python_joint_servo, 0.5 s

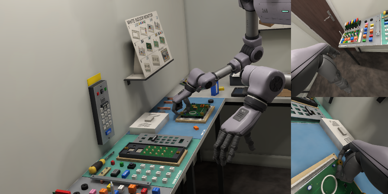R joints -19 16 94 -3 -41 31, 366 -398 29, 0 1 -100, 94 -33 0, 4, tips 14 32 108, 22 57 110, 5 45 63, -12 42 56, -28 40 51. L joints 22 23 85 23 -71 -2, 592 425 223, 0 0 -100, -100 0 0, 96, tips 15 12 123, 26 -105 124, 5 -106 125, -16 -106 122, -40 -102 103. Torso joints 674. Base. Camera 1113 1197 706, -31 -90 -30, -93 36 -11
right.servo_j([-0.323, 0.275, 1.642, -0.049, -0.724, 0.538])
right.gripper.move(0.004)
right.move_thumb(0.014, 0.032, 0.108)
right.move_index(0.022, 0.057, 0.110)
right.move_middle(0.005, 0.045, 0.063)
right.move_ring(-0.012, 0.042, 0.056)
right.move_little(-0.028, 0.040, 0.051)
left.servo_j([0.386, 0.396, 1.489, 0.405, -1.235, -0.033])
left.gripper.move(0.096)
left.move_thumb(0.015, 0.012, 0.123)
left.move_index(0.026, -0.105, 0.124)
left.move_middle(0.005, -0.106, 0.125)
left.move_ring(-0.016, -0.106, 0.122)
left.move_little(-0.040, -0.102, 0.103)
torso.move(0.674)
base.move(0.000, 0.000, 0.000)

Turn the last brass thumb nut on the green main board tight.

right.servo_j([-0.296, 0.213, 1.613, -0.257, -0.815, 0.821])
right.gripper.move(0.000)
right.move_thumb(0.019, 0.050, 0.100)
right.move_index(0.021, 0.041, 0.099)
right.move_middle(0.005, 0.045, 0.062)
right.move_little(-0.027, 0.040, 0.051)
